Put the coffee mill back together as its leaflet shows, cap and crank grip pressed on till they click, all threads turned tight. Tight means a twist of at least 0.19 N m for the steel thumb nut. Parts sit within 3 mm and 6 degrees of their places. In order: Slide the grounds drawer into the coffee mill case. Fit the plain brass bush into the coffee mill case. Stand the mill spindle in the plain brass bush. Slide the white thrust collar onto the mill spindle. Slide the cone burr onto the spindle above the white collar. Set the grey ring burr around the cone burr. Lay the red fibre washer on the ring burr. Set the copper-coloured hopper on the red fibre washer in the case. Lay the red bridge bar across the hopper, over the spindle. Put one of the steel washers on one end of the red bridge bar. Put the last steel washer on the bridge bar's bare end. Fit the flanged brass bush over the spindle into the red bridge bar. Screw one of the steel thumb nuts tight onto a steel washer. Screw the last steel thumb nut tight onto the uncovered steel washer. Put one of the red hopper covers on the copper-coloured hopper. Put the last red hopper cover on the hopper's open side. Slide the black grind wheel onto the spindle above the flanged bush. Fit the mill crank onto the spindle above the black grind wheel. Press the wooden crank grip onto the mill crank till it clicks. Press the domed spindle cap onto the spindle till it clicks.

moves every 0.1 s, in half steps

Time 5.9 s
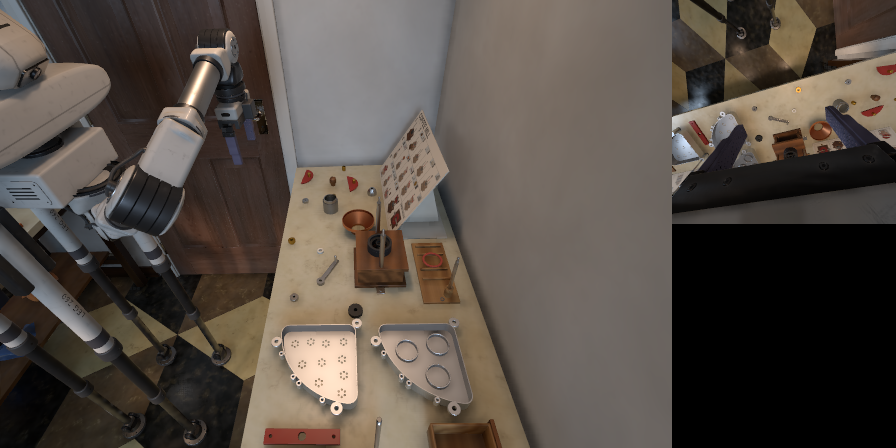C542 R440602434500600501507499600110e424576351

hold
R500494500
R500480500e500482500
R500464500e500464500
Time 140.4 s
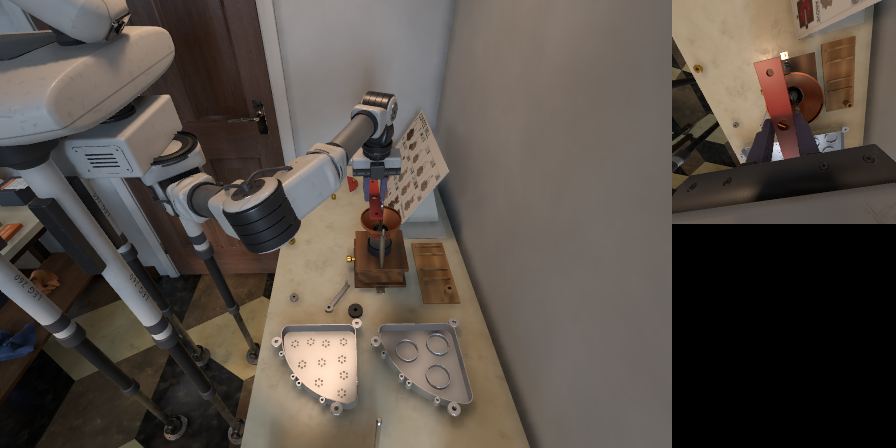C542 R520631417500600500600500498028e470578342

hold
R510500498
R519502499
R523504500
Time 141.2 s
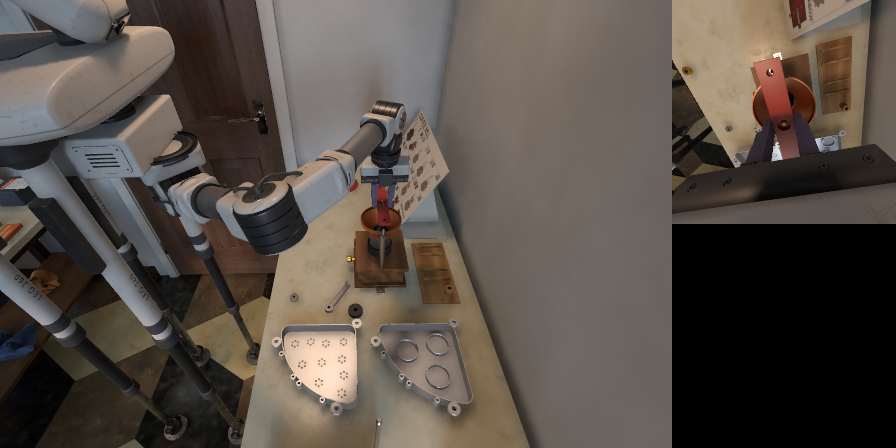C542 R525637417500600499600500498028e473581343

R498532501
R498518501
hold
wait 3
R502502499
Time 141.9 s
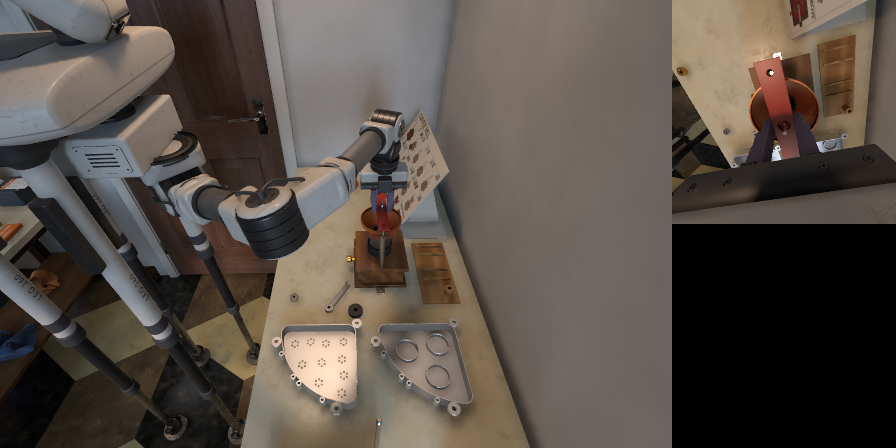C542 R525641417500600499600500498028e473583343

R501504497
R500508500501502502500
R498510501
R500512500500500500500
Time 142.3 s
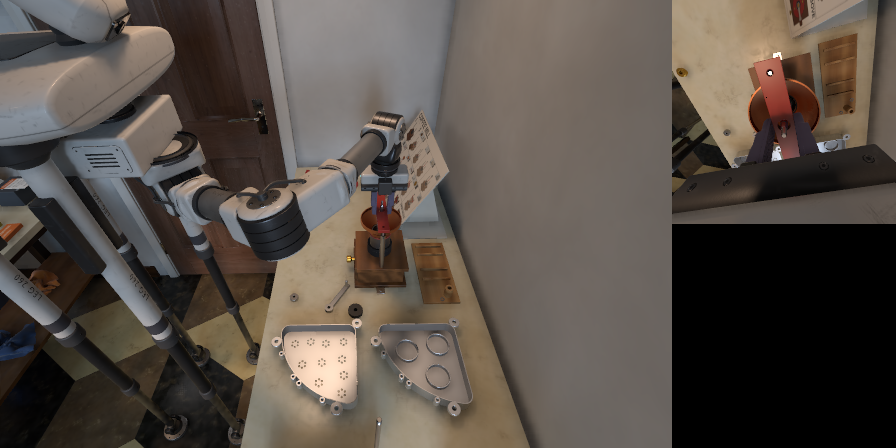C542 R525643417499600500600501497028e474584343

R500512500
R500510500
R500510500
R500510500
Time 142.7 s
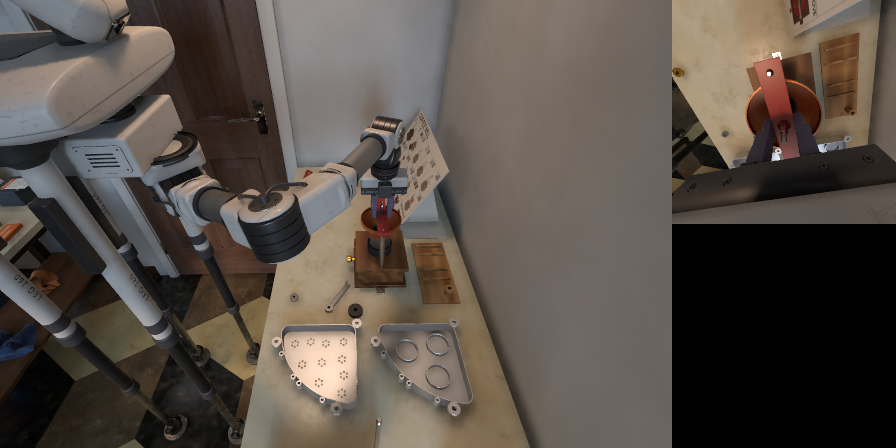C542 R525645417500600500600500498028e474585342

R498510501
R498506501
R500502500
hold
hold
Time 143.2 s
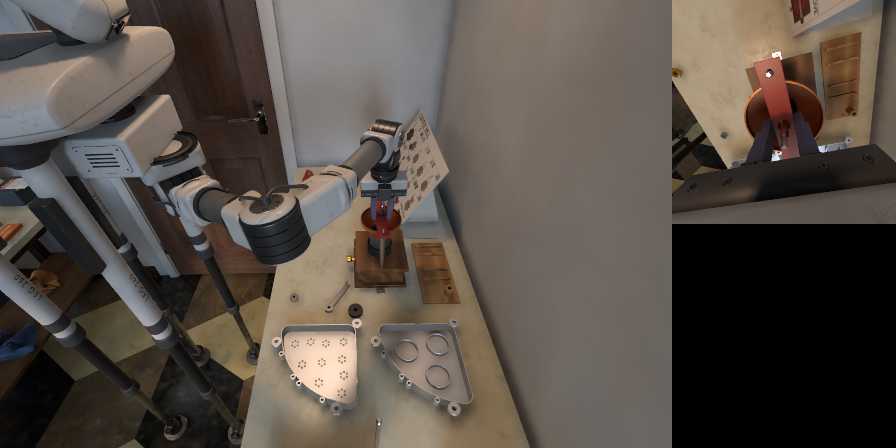C542 R525647417500600500600500498028e474586342

R500500500500500500510
hold
hold
hold
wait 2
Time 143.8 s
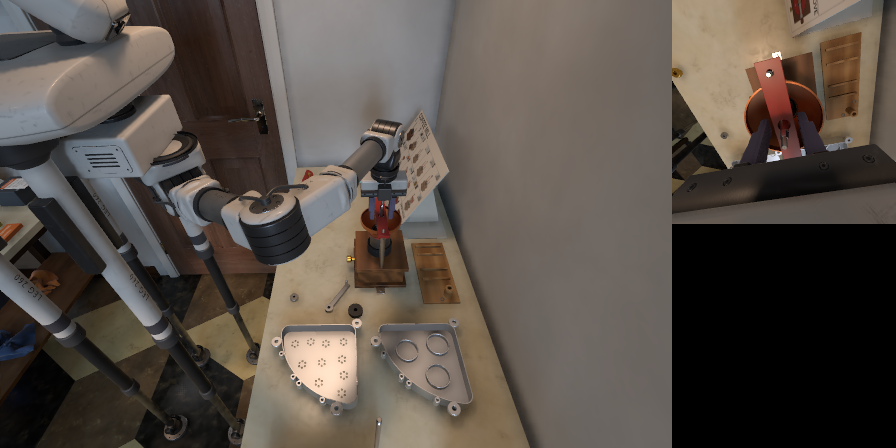C542 R525647417500600500600500498038e474586342

R500484500
R500464500
R500434500
R504414499500500500486
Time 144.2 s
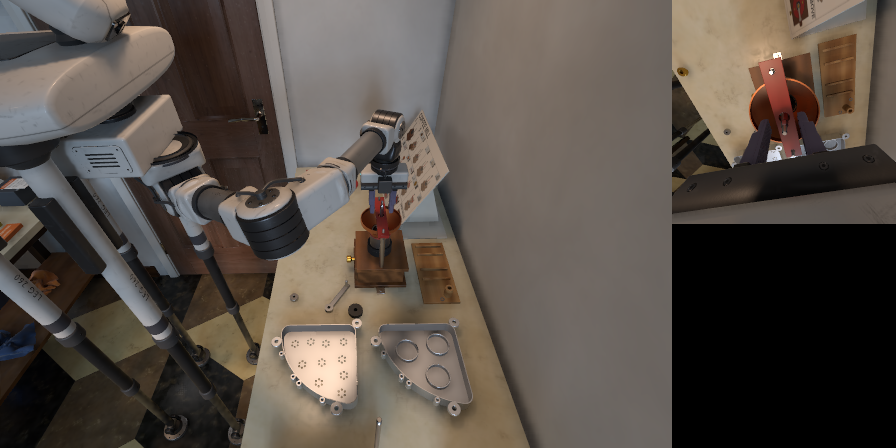C542 R525641417500600500600500498038e473582343

R516414492500502500500
R533434485500506500500
R557482474500510500500
R577528467500512500500
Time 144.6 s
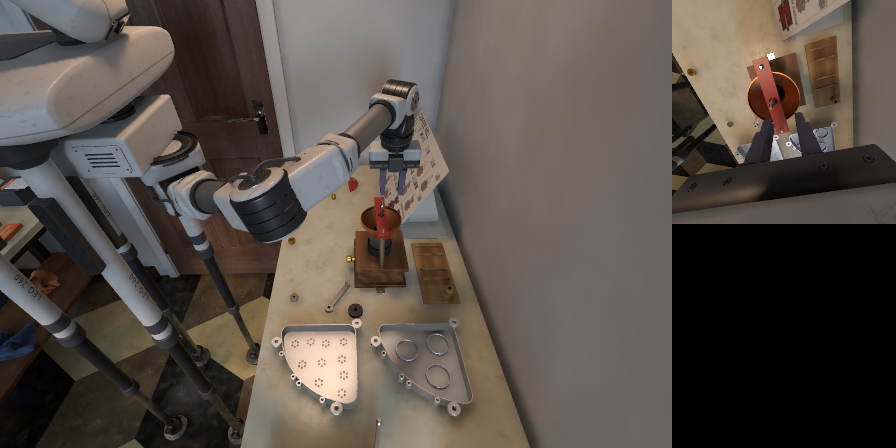C542 R532626413500600500600500493024e473577345

R579560466500512500500
R572576469500510500500
R561584470499508498500
R557590474499508498500
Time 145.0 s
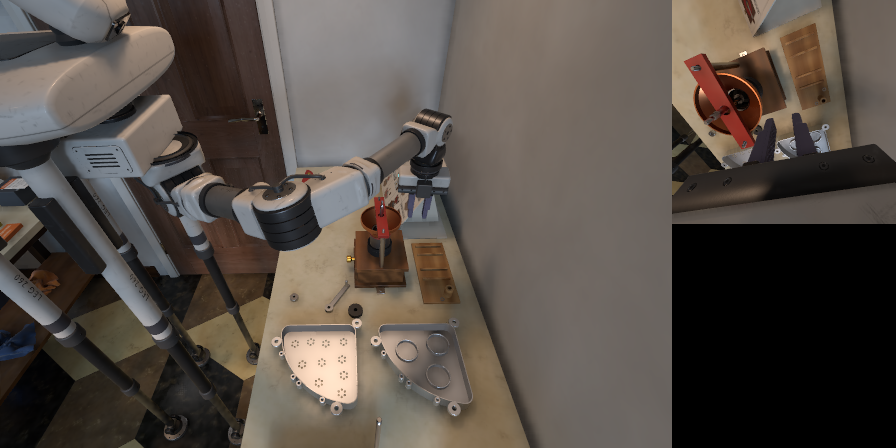C542 R547640406499600500599501486024e479585348

R555594475499508498500
R551594476500508500500
R549594477500506500500
R550594479499506498500
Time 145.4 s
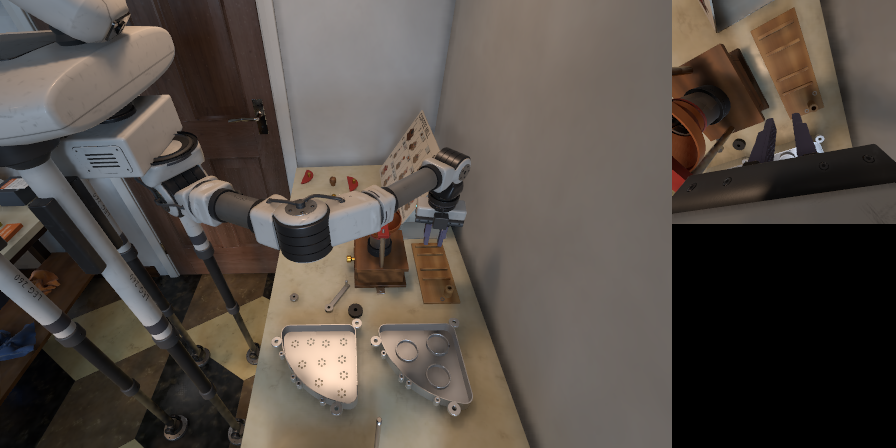C542 R559660401499600500598501480024e484597352

R550596479499508498500
R547594478499508498500
R547592478499506498500
R544586481499506498500
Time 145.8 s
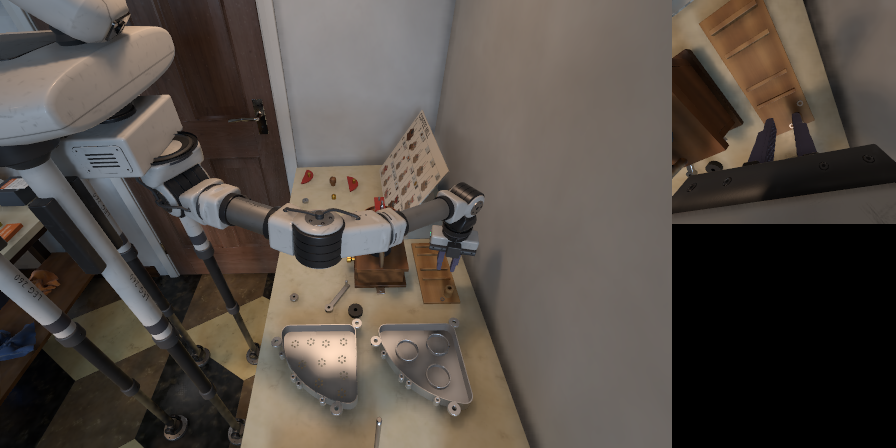C542 R569680396499600500597501475024e489608359

R533566485
R522542490499504498500
R511520496
hold
